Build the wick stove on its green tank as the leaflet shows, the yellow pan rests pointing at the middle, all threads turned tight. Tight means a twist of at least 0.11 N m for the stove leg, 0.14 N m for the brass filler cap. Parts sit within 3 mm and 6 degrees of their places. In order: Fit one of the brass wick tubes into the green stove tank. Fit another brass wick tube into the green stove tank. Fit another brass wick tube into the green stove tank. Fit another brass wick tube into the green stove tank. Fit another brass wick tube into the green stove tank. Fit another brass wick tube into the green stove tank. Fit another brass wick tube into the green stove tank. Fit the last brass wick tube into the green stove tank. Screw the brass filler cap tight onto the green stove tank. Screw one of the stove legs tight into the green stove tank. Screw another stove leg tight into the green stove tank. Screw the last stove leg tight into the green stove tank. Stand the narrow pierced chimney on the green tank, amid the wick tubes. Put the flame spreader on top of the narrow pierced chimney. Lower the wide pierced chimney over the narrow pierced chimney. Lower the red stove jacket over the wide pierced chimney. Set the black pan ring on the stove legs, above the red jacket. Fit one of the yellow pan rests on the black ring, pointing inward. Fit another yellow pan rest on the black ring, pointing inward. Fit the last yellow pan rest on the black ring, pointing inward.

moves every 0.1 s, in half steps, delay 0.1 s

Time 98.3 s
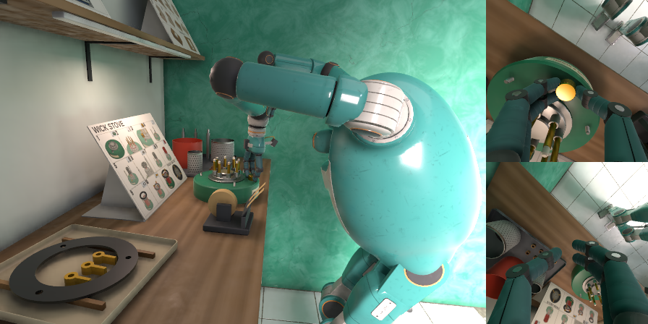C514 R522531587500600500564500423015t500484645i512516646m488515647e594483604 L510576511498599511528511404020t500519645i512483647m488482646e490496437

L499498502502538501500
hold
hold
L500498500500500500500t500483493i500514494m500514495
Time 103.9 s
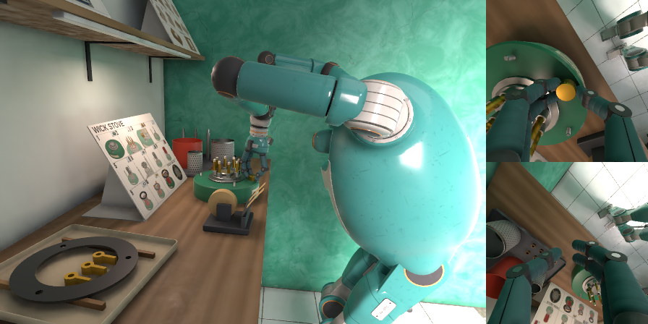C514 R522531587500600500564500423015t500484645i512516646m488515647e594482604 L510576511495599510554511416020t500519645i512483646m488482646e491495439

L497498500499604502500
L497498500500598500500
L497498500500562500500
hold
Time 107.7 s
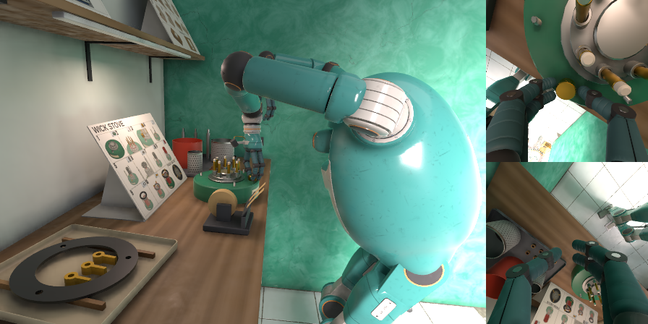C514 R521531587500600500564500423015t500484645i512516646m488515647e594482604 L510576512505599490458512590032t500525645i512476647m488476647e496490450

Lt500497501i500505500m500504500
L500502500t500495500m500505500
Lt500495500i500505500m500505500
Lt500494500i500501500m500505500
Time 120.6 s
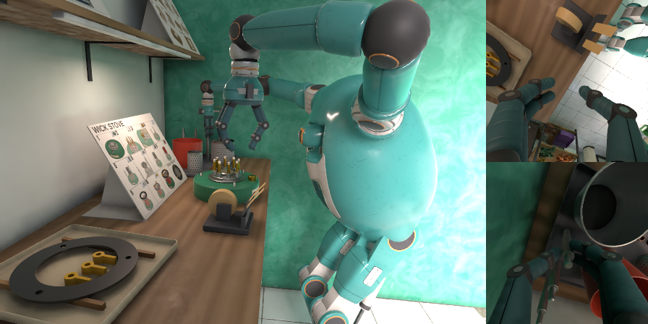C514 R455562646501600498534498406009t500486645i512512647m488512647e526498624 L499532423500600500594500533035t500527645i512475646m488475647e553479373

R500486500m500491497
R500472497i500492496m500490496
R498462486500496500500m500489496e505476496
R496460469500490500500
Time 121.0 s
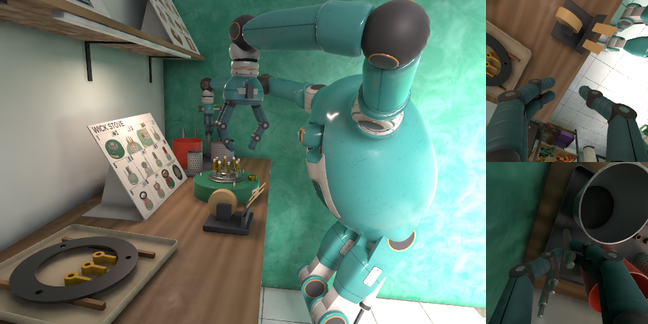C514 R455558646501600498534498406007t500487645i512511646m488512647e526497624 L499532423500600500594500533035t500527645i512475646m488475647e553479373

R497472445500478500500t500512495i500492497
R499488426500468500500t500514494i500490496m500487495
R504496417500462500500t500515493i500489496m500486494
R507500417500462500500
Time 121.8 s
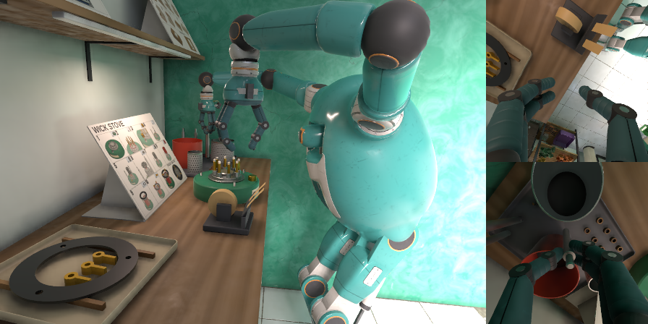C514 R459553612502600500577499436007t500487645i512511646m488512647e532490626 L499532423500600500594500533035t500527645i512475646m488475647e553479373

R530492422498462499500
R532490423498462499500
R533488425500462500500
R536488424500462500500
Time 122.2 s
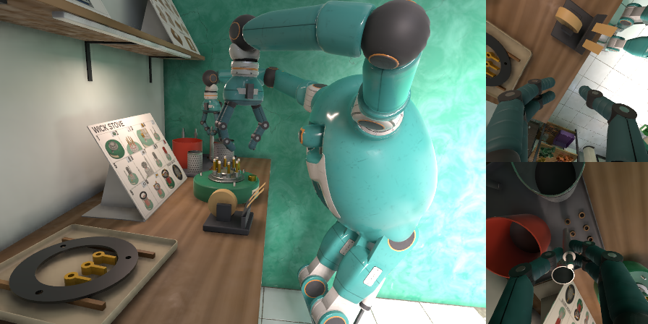C514 R466551594502600501592499462007t500488645i512511646m488512647e533488627 L499532423500600500594500533035t500527645i512475646m488475647e553479373

R537486427498462499500
R539484427498462499500
R541486428498462499500e493484489
R540484430500462497500e489486489
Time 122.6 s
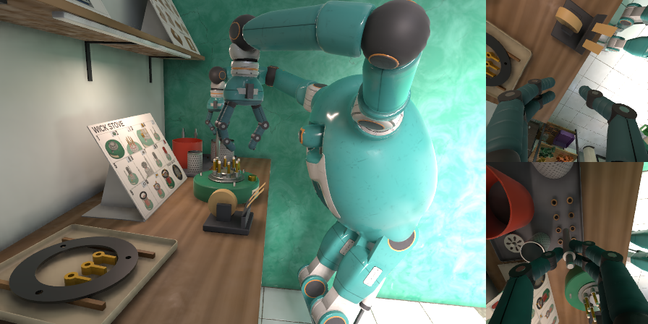C514 R474548580501600501599499487007t500488645i512511646m488512647e533487626 L499532423500600500594500533035t500527645i512475646m488475647e553479373

R540482430500462497500e484492488
R541484428498462499500e482488484
R541484428498462499500
R541484431500462497500
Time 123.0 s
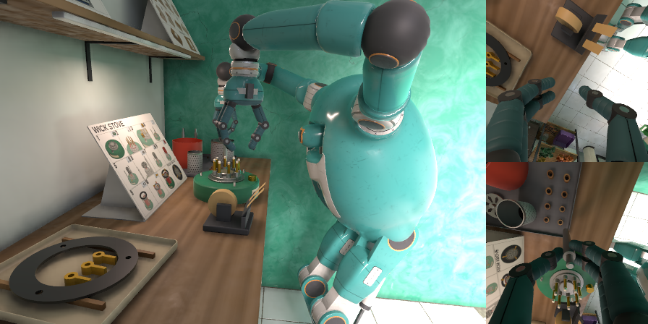C514 R483544564502600501599498516007t500488645i512511646m488512647e530484623 L499532423500600500594500533035t500527645i512475646m488475647e553478373

R541484431500460497500
R543484429498460499500
R543488429498462499500
R541490431500464497500
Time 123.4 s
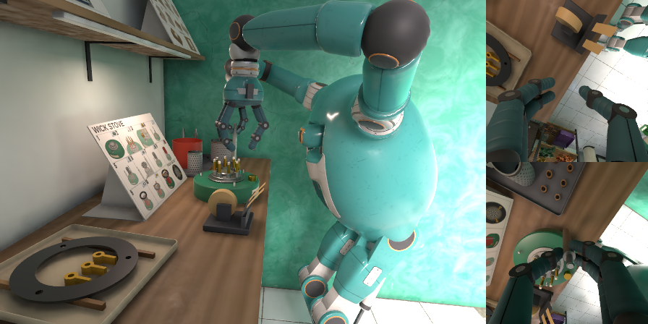C514 R493541549502600502589497545007t500488645i512511646m488512647e524482617 L499532423500600500594500533035t500527645i512475646m488475647e553479373

R539496434500468497500e465488460
R534506443500474500500e470490464
R524518463500484500500e477500474
R511524483e485508486
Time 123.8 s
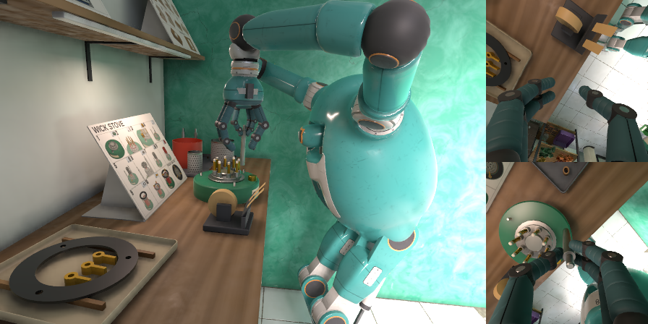C514 R502542535502600503576496564007t500488645i512511646m488512647e515480607 L499532423500600500594500533035t500527645i512475646m488475647e553478373

R504516495e494508498
Re500502503
hold
R498500499
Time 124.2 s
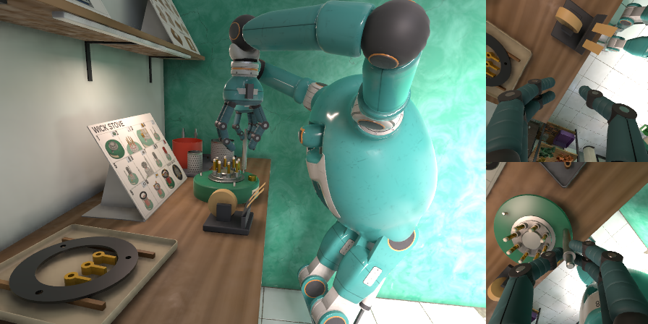C514 R502544534503600503576496565007t500488645i512511646m488512647e514481607 L499532423500600500594500533035t500527645i512475646m488475647e553479373

hold
R498498496498502499500
R498496493
R498498496498500499500
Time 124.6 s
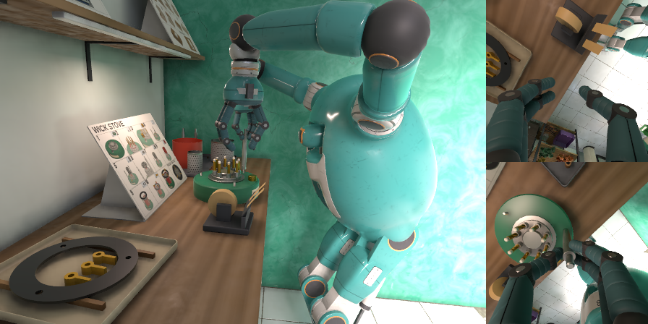C514 R502544533503600502577496564007t500488645i512511646m488512647e514481606 L499532423500600500594500533035t500527645i512475646m488475647e553479373

hold
R500506500
R500510500
R500514500
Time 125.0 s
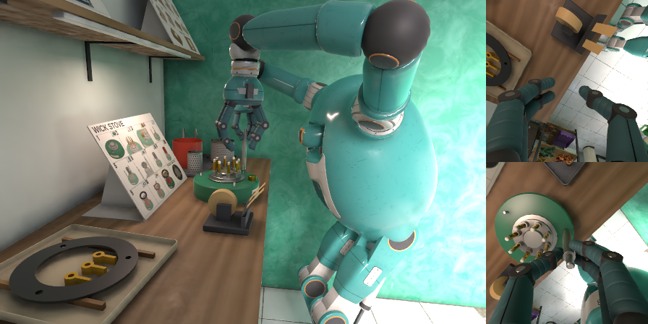C514 R502545533504600501577496564007t500488645i512511646m488512647e513482606 L499532423500600500594500533035t500527645i512475646m488475647e553479373

R500516500
R500510500
hold
hold
R500504500500544500500t500517492i500487494m500484493
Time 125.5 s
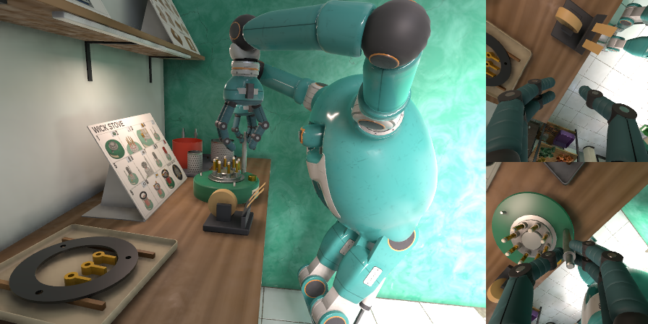C514 R502547533504600502577496564006t500488645i512511646m488512647e513483606 L499532423500600500594500533035t500527645i512475646m488475647e553479373

R499504502500590500500t500521489i500484492m500480490e506490505
R499502502498606499500i500483492
R500502503498606499500t500522489
R500502503500606500500m500481491e512490507
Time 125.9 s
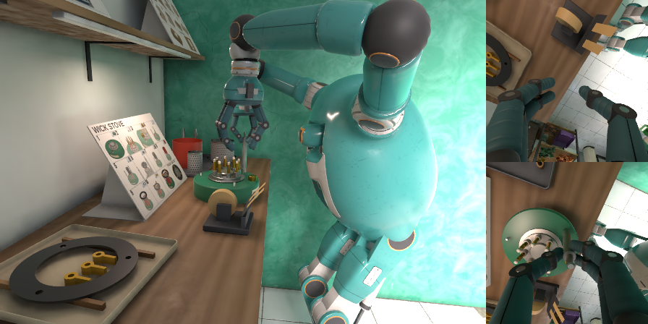C514 R502547533505600499599496517005t500488645i512511646m488511646e514481607 L499532423500600500594500533035t500527645i512475646m488475647e553478373

R502502501501606498500
R502502501500606497500e512488507
R502502501498606499500
R503504500500606500500
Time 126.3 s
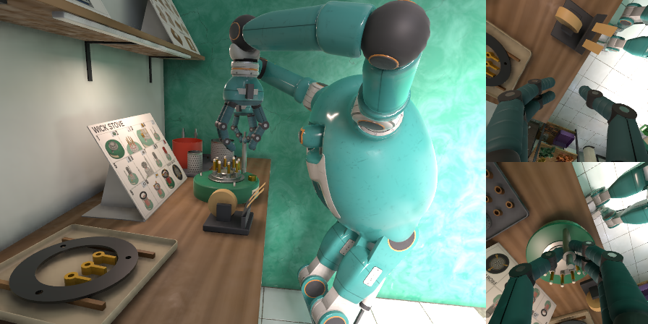C514 R502547534504600495574494433005t500488645i512511646m488511646e518479610 L499531423500600500594500533035t500527645i512475646m488475647e553478373

R503502500500606500500e510486500
R503502500500606500500
R504502498500606500500
R502502497500606500500e506484499
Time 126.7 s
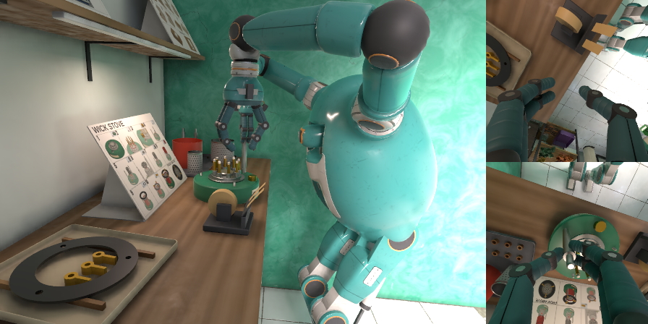C514 R502547534500600494503494400005t500488645i512511646m488511646e520476610 L499532423500600500594500533035t500527645i512475646m488475647e553479373

R502502497498604499500
R502502497498606499500
R501502496500606500500e500482487
R501502496500606500500
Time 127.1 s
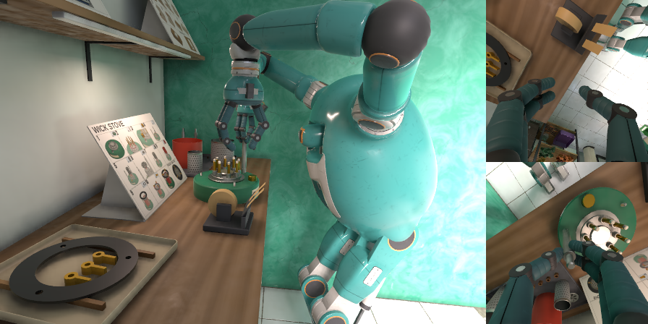C514 R503547534497600495438494422005t500488645i512511646m488511646e520474610 L499532423500600500594500533035t500527645i512475646m488475647e553479373

R501502496500606500500
R499502494500604500500e496482482
R499502494500604500500
R498502496500604500500
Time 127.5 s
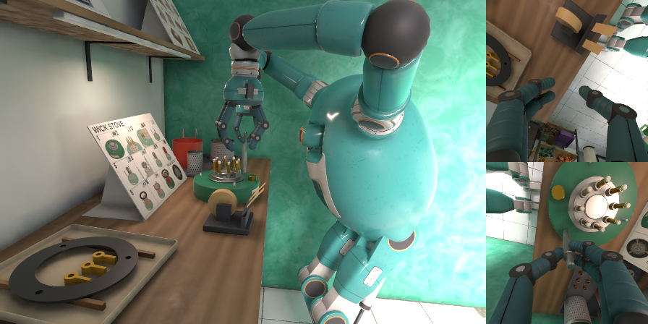C514 R503547534495600499400495500005t500488645i512511646m488511646e520469605 L499532423500600500594500533035t500527645i512475646m488475647e553479373

R498502496500606500500e496484482
R498502496500606500500
R498502496498606499500e499484482
R497502498498606499500
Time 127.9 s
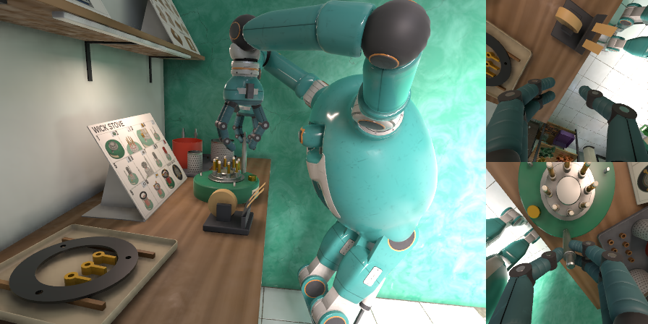C514 R503547533497600502431496572005t500488645i512511646m488511646e519465602 L499532423500600500594500533035t500527645i512475646m488475647e553479373

R497502498500598500500e501484486
R498502499501560498500
R498502499500520500500
R500502500500504500500
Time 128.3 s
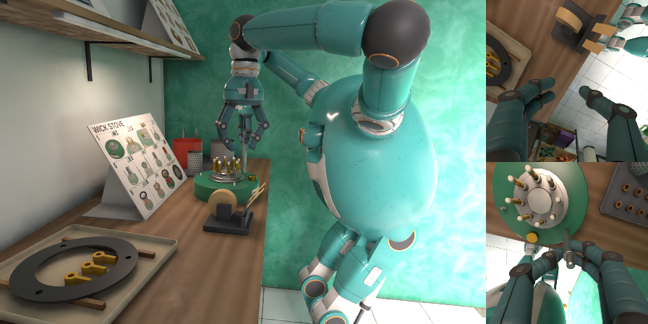C514 R502547533499600503480497598005t500488645i512511646m488511646e520463600 L499532423500600500594500533035t500527645i512475646m488475647e553479373

hold
Rt500516492i500487494m500485493
Rt500506498i500495498m500495498
Rt500499500i500501500m500501500
Rt500498500i500502500m500502500
Rt500497500i500503500m500503500
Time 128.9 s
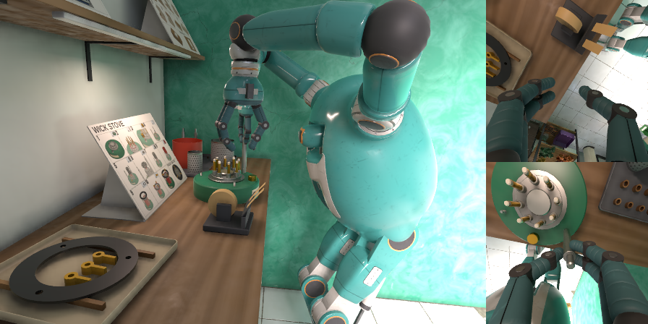C514 R502547533499600503482497598008t500487645i512512646m488513647e520463600 L499532423500600500594500533035t500527645i512475646m488475647e553479373

Rt500496500i500504500m500504500
Rt500495500i500505500m500505500
Ri500505500
Ri500503500
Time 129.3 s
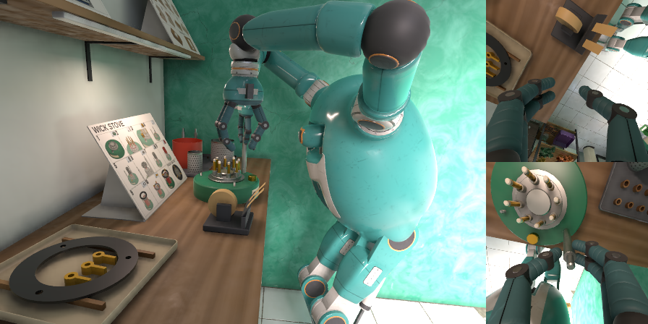C514 R502548533499600503481497598018t500482645i512517646m488517647e520463600 L499532423500600500594500533035t500527645i512475646m488475647e553479373

Rm500501500
R500500500500492500500
R500500500500456500500
R502500501500416500500
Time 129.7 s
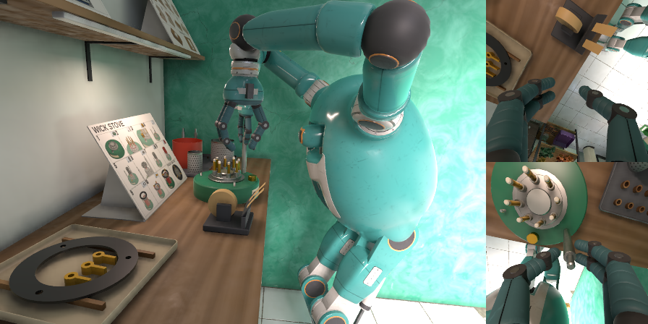C514 R502547533499600503479497598021t500481645i512519646m488519647e519464600 L499532423500600500594500533035t500527645i512475646m488475647e553479373

R502500501500398500500e500512513
R502500501497394500500
R502500501498394499500
R500500503500396500500e502514514
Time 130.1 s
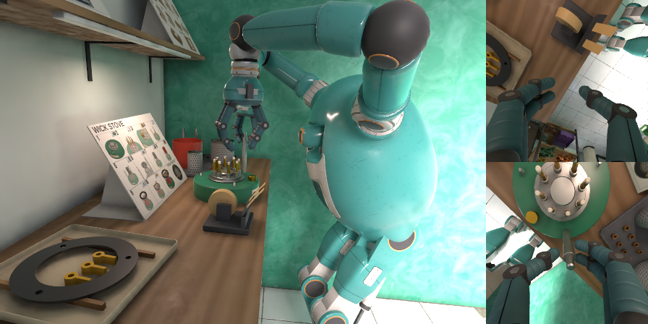C514 R503547533497600501420497560021t500481645i512519646m488519647e519467603 L499532423500600500594500533035t500527645i512475646m488475647e553479373

R500500503500396500500
R500500503500394500500
R500502503500394500500e500516513
R499500502501396498500
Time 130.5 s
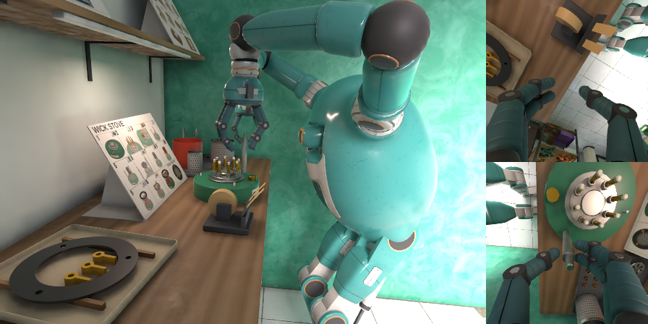C514 R503547533496600498401496485021t500481645i512519646m488519647e519471606 L499532423500600500594500533035t500527645i512475646m488475647e553479373

R499500502501396498500
R499502502501394498500e498512509
R497500500500394500500
R497498500500396500500
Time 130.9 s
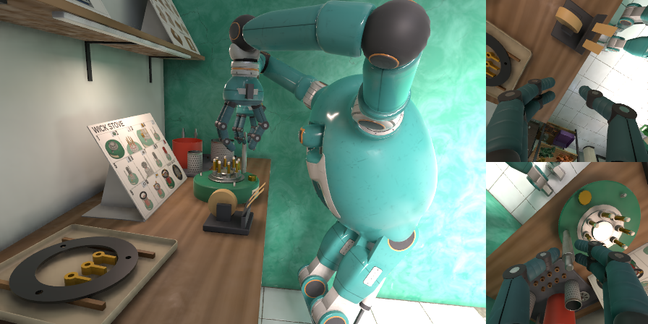C514 R503548534499600497442496418021t500481645i512519646m488519647e519474608 L499532423500600500594500533035t500527645i512475646m488475647e553479373

R497500500500396500500e496510502
R497500500502396501500
R498500499502394501500
R498500499502394501500
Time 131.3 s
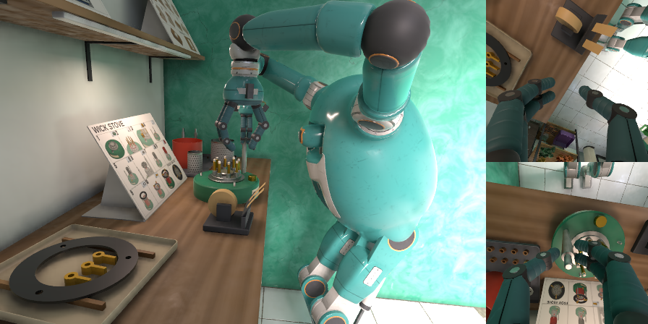C514 R502547534500600496518496402021t500481645i512519646m488519647e518476609 L499532423500600500594500533035t500527645i512475646m488475647e553479373

R498500499502394501500e492508497
R498500499502394501500
R498500499500396500500
R500502500500396500500e494510495
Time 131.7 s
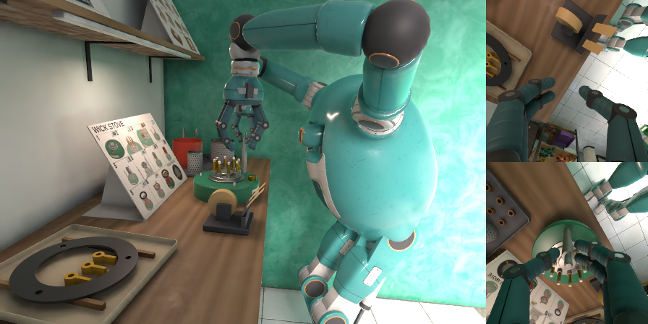C514 R502547534501600498583498445021t500481645i512519646m488519647e516479608 L499532423500600500594500533035t500527645i512475646m488475647e553478373

R501500498502396501500
R501498498500394503500
R501500498499394502500e496512502
R500502500500396500500
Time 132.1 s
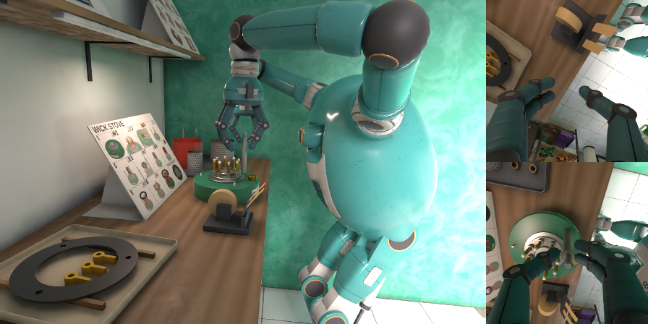C514 R502547533501600499598500522021t500481645i512519646m488519647e515482608 L499532423500600500594500533035t500527645i512475646m488475647e553479373

R501500498500396500500e496508499
R501500498499402502500
R500500500499438502500
hold
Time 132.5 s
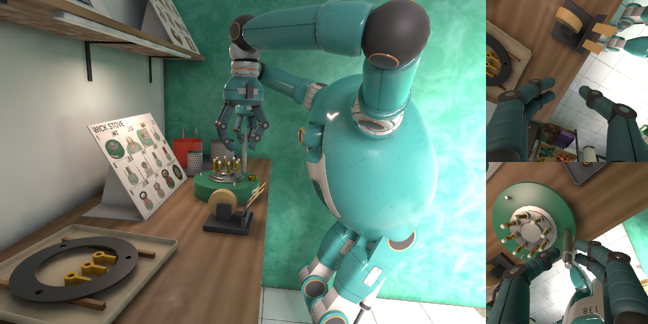C514 R502547533500600499554501584021t500481645i512519646m488519647e514484608 L499532423500600500594500533035t500527645i512475646m488475647e553478373

hold
hold
Rt500504500i500496500m500495500
hold
Rm500495500
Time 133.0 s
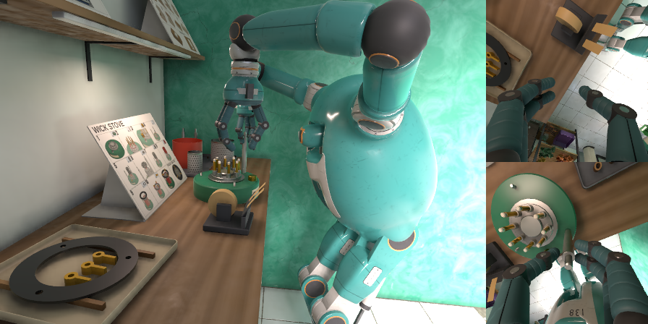C514 R502547533500600498547501589020t500481645i512518646m488518647e514484608 L499532423500600500594500533035t500527645i512475646m488475647e553478373

Rt500504500i500496500m500495500
Ri500496500m500495500
Rt500499501m500498500
Ri500496500m500500499
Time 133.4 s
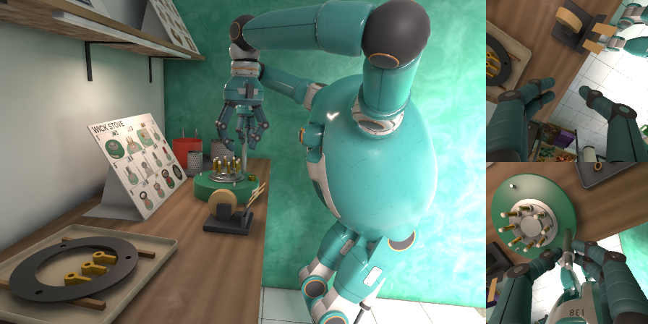C514 R502547533500600498547501588011t500485646i512513646m488513647e514484608 L499532423500600500594500533035t500527645i512475646m488475647e553478373

Rt500505498i500498499m500495498
Rt500514494i500491496m500488495
Rt500518491i500488494m500485494
R500498500500524500500t500516492i500488495
R500498500500566500500t500515493e502488497
R500498500500594500500
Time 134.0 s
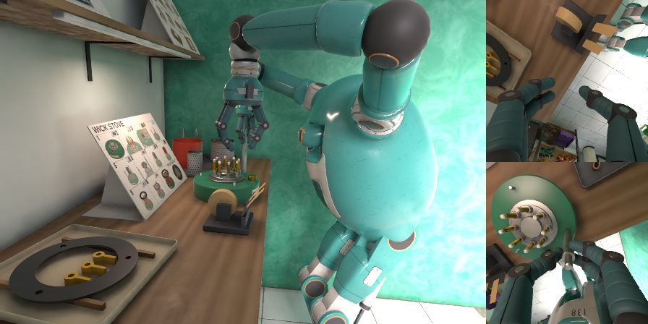C514 R502547533500600498559501581007t500487645i512511645m488511646e514483608 L499532423500600500594500533035t500527645i512475646m488475647e553478373

R500498500500602500500
R500498500500604500500t500516492m500486494e507488501
R500498500500606500500t500519491i500487494m500484493
R500498500500606500500t500521489i500485493m500482492e507482498
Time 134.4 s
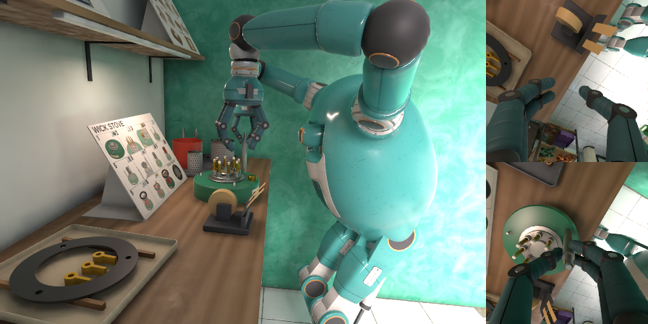C514 R502547533500600499597500526007t500487645i512511646m488511646e515482608 L499532423500600500594500533035t500527645i512475646m488475647e553478373

R500498500500604500500t500522489i500484493
R503498500500604500500
R503498500498604499500
R500498500498604499500e506484495
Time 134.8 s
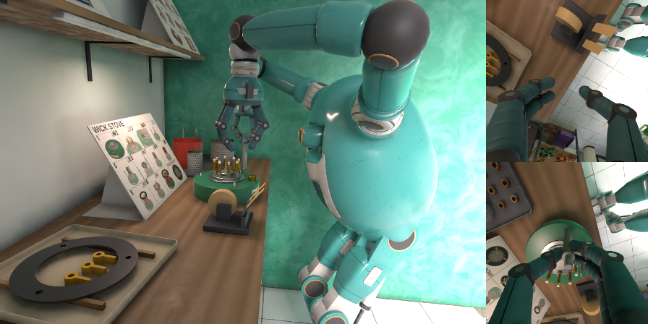C514 R502548534500600499580499441006t500487645i512510645m488510646e516479608 L499532423500600500594500533035t500527645i512475646m488475647e553479373

R500498500500606500500
R501498498500606500500
R501498498500604500500
R501498498500604500500e505484494
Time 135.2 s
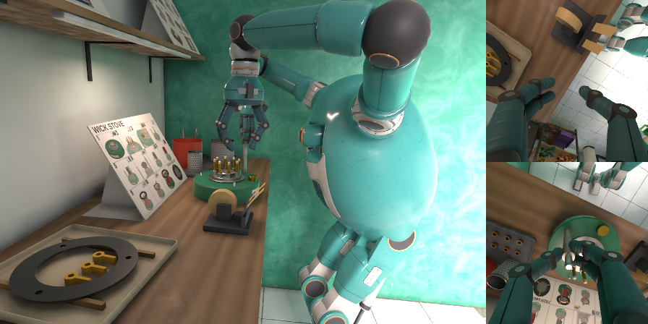C514 R502548534500600499513499401006t500487645i512511646m488509646e517476608 L499532423500600500594500533035t500527645i512475646m488475647e553479373

R501498498500604500500
R500498497500604500500
R500498497500604500500e504486495
R500498497500604500500
